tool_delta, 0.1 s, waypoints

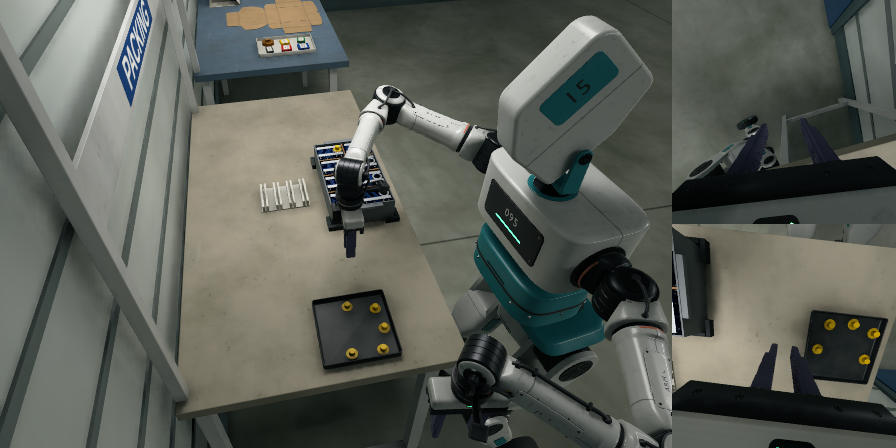R 24 904 831, 0 100 1, 15 1 -99, 24. L 213 893 352, 0 100 0, -100 0 -3, 60. Base. Camera 1038, -1 70 72, 100 1 0

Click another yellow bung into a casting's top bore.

R494533507499499495500 L499500500500499500500 B500500500
